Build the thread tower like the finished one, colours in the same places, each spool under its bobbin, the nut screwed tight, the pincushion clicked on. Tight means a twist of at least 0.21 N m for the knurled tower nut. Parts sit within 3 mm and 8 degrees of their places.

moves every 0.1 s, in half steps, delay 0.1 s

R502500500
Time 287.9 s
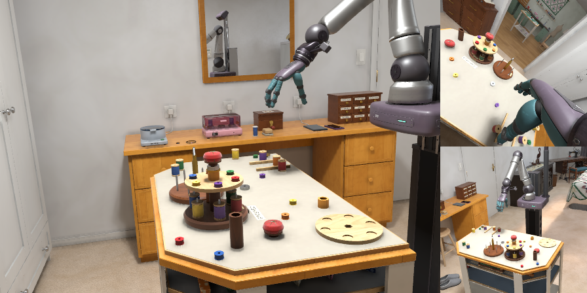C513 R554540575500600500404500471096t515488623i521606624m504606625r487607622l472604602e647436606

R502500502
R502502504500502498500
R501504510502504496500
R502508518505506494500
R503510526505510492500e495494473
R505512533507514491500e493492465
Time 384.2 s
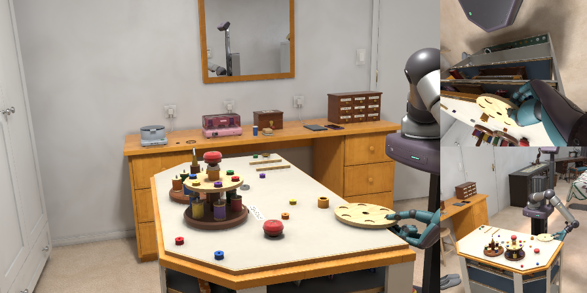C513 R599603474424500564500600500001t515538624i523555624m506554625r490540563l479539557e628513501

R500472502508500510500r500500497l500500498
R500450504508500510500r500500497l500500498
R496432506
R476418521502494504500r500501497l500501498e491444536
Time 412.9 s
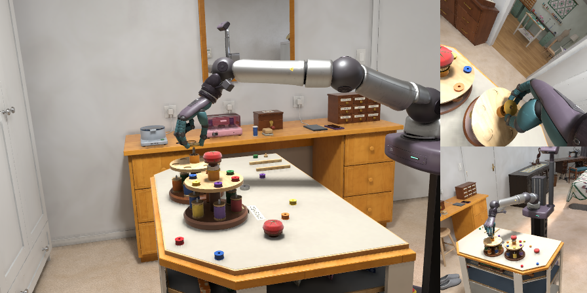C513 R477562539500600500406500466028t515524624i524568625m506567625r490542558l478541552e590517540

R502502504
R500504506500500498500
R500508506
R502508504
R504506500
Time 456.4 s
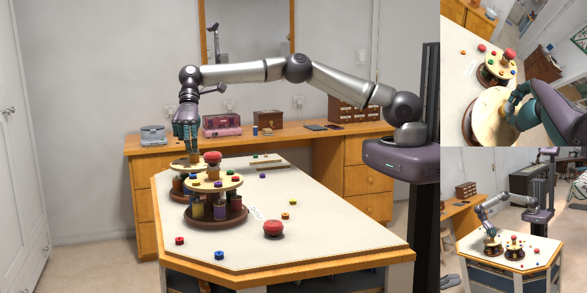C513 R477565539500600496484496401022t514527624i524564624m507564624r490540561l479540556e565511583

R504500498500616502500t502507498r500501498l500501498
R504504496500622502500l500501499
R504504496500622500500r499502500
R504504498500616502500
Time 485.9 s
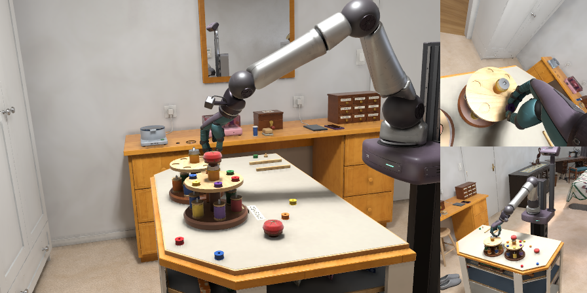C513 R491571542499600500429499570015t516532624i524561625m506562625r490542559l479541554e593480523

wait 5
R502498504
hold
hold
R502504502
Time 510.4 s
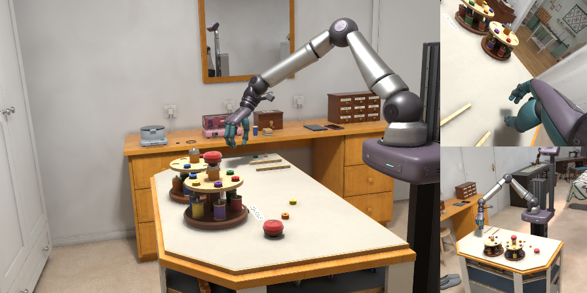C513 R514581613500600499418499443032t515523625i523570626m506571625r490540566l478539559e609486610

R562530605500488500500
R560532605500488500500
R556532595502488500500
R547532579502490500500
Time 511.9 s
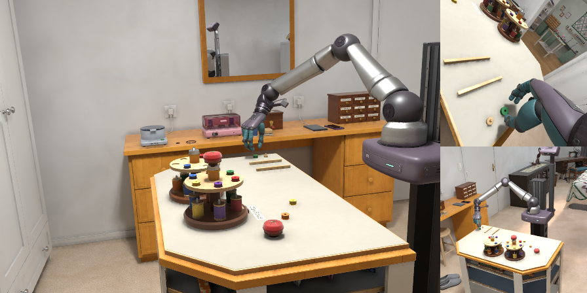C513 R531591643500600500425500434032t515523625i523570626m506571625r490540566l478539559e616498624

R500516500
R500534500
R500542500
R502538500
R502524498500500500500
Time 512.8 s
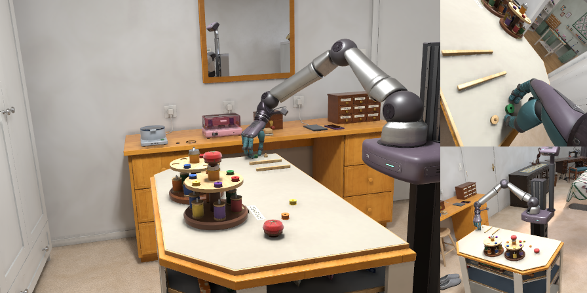C513 R530599643500600500425500434032t515523625i523570626m506571625r490540566l478539559e614503626

Rt500511500i500494500m500489500
hold
Rt500506500i500493500m500494500
Rt500504500i500493500m500497500
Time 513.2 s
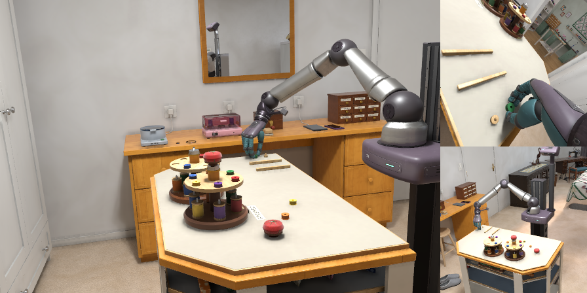C513 R530599643500600500425500434017t515532625i523565626m506562626r490540566l478539559e614503626

Rt500504498i500497499m500498499r500500499
Rt500506498r500500497l501500498
R500486496t501508498i500497499m500496499
R496464490t501507499r500500497l501500497
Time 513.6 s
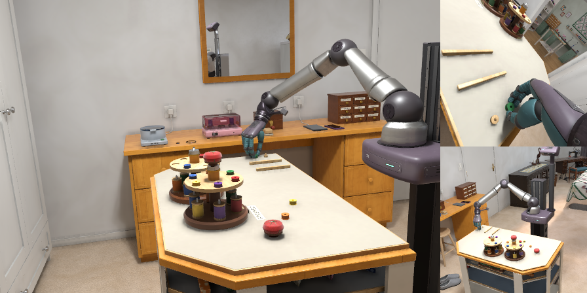C513 R530599643500600500425500434014t515532624i524563626m506561625r490540564l479539558e614503626

R485440472t501506499i499495499r500501498
R467428447r500501498l500501498
R451428427
R442436413
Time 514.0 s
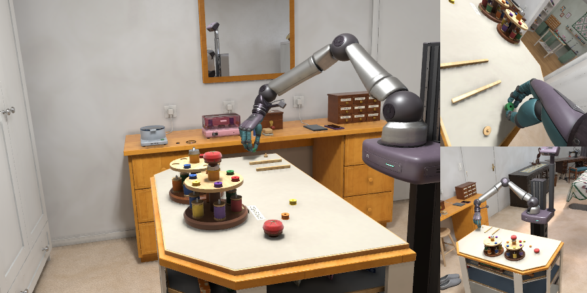C513 R527590638500600500425500434013t515533625i524563626m506559626r490541561l479540555e614498623

R438446405
R436454401
R434460399
R434466397500498500500
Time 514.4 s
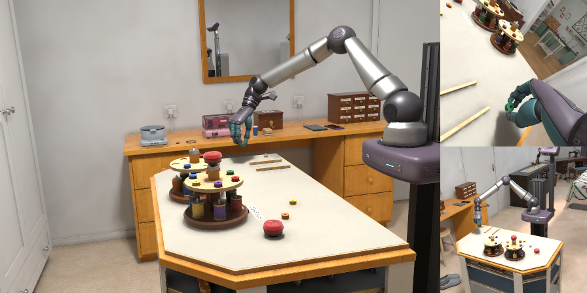C513 R516581622500600500425500434013t515533625i524563626m506559626r490541561l479540555e609492615

R434468395
R432472395
R432474395
R432476395
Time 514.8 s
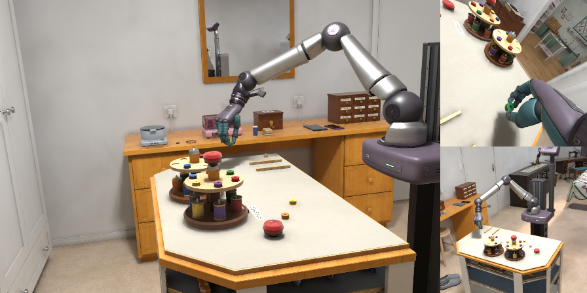C513 R504576604501600500425500434013t515533625i524563626m506559626r490541561l479540555e601489608

R432478395
R432478395
R432480395
R432480395
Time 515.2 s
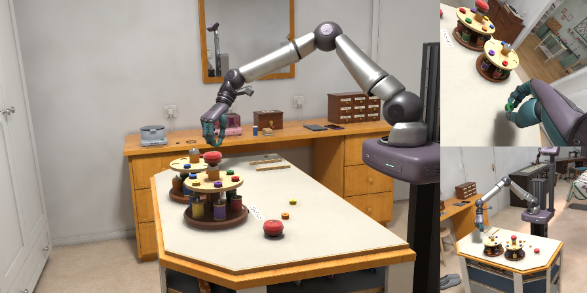C513 R491572586501600500425500434013t515533625i524563626m506559626r490541561l479540555e592489600

R432482395
R432482395
R432486395
R432490395
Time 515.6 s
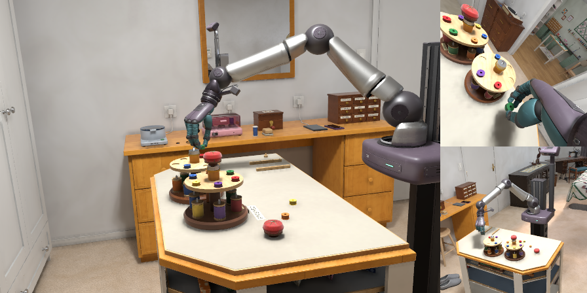C513 R479569568501600500425500434013t515533625i524563626m506559626r490541561l479540555e583491591

R438498403
R449510419
R465514443
hold
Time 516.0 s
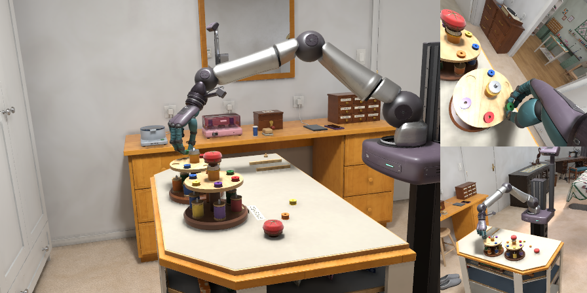C513 R469570552501600499425500433013t515533625i524563626m506559626r490541561l479540555e573496581

R494504490
R500498498500500502500
R502498500
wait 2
R504500504498500502500
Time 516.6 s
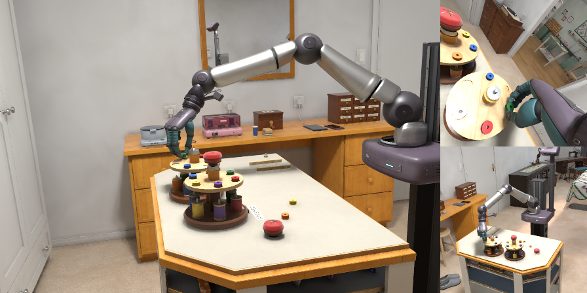C513 R467571550500600500425500433013t515533625i524563626m506559626r490541561l479540555e571498579

R504502506
R504506508498500502500
R502506504
R502508502
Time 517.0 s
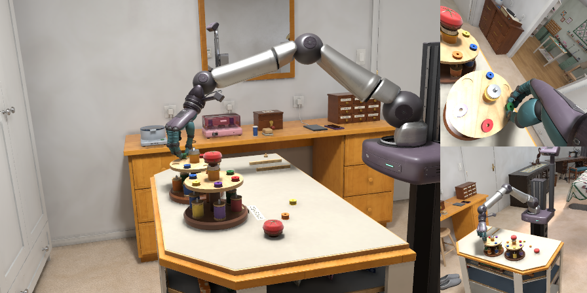C513 R467572551499600499425498433013t515533625i524563626m506559626r490541561l479540555e571498580

R502508500
R502506500
hold
hold
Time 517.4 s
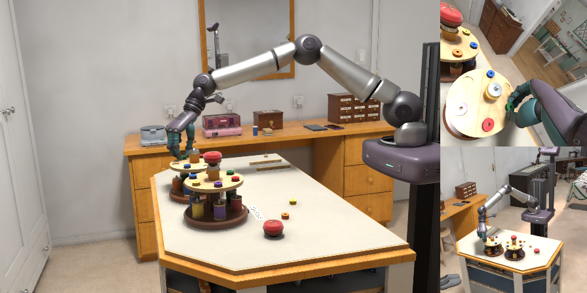C513 R467573551499600498425498433013t515533625i524563626m506559626r490541561l479540555e571498580

hold
hold
hold
R504498502
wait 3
Rt500504499i499497499m500498499
Rt500501500i500499500m500499500
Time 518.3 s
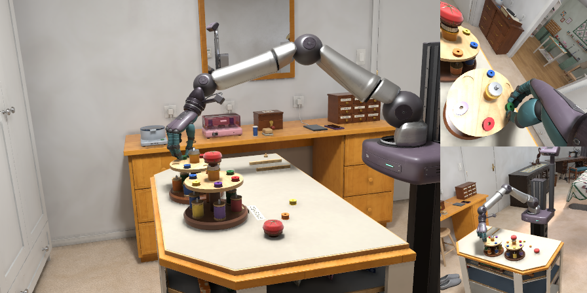C513 R467573551499600498425498433014t515533625i524563626m506559626r490541561l479540555e571498581

Rt500499500i500501500m500501500
Rt500497500i500503500m500503500
Rt500495500i500505500m500505500
Rt500493500i500507500m500508500r500500502l500500502
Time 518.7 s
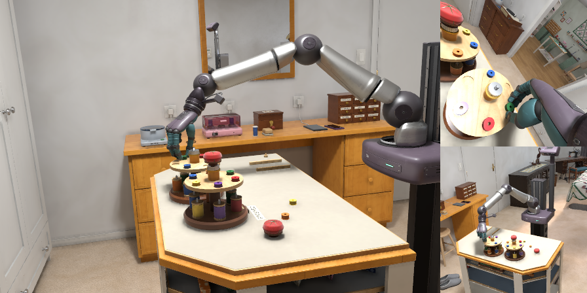C513 R467573551499600498425498433018t515530625i524565626m506562626r490541561l479540555e571498581

Rt500496500i500503500
Rt500498499r500500502
Rr500500502l500500502
Ri500499499r500500502
R502494500t500498500i500501499m500502499r500500502
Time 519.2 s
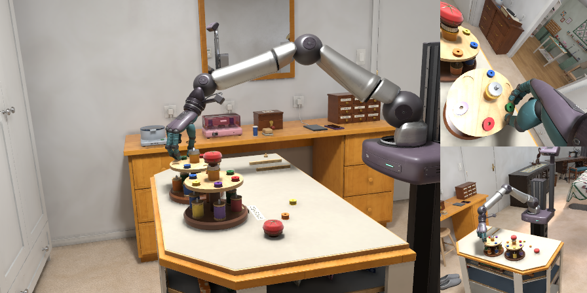C513 R467573551499600498425498433029t515525624i524569626m506569626r490541564l478540558e571498581

R504472498l501499501
R510446496r500499501
R530420485
R556414473500498500500
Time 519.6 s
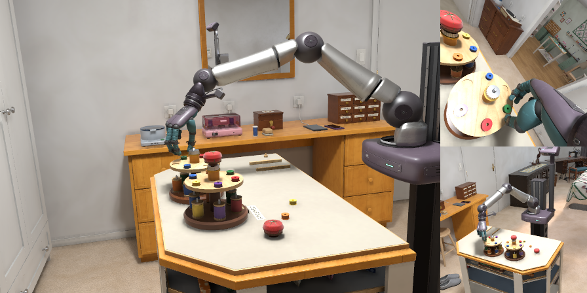C513 R468568551499600498425498433032t515523624i524570625m506571625r490540566l479539559e572497580

R585436460
R605468452
R615502446500498498500
R617524444500496498500
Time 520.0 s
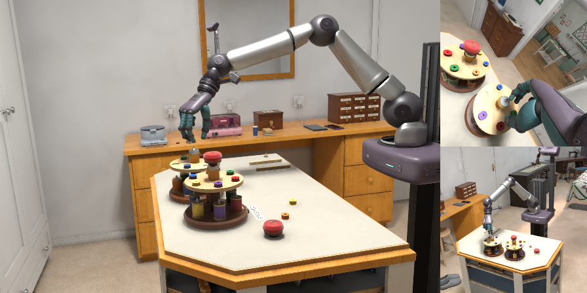C513 R482558544499600499426498433032t515523624i524570625m506571625r490540566l479539559e583484579

R617540444
R615550446
R613554448500498500500
R611558448
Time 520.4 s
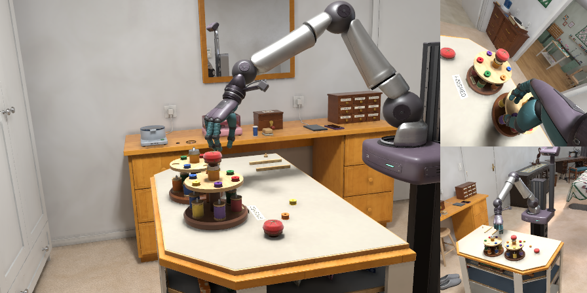C513 R502565534499600499427498432032t515523624i524570625m506571625r490540566l479539559e595475577

R609560448500498498500
R609560448502498498500
R609560450
R609562450500496500500
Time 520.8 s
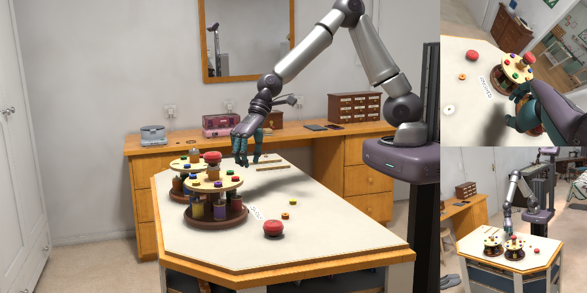C513 R520576525500600499428499431032t515523624i524570625m506571625r490540566l479539559e602471575

R609562450
R605560452
R595552456500498498500
R579542463
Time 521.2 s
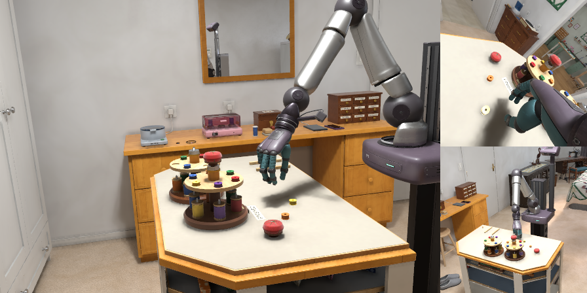C513 R538586516499600499429499430032t515523624i524570625m506571625r490540566l479539559e603470575

R550526477
hold
hold
hold
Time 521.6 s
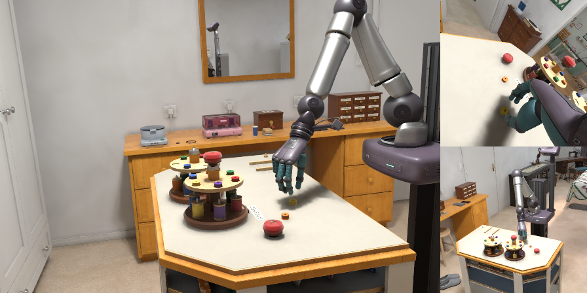C513 R546591512500600500429500430032t515523624i524570625m506571625r490540566l479539559e602470573

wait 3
R500498502
hold
hold
R502500502
hold
hold
R502518502
R502534502
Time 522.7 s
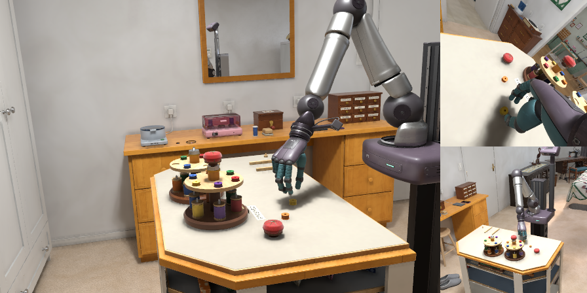C513 R546591513500600499429500430032t515523624i524570625m506571625r490540566l479539559e602470573

R502542502
R502536502
R502526502
R502516500
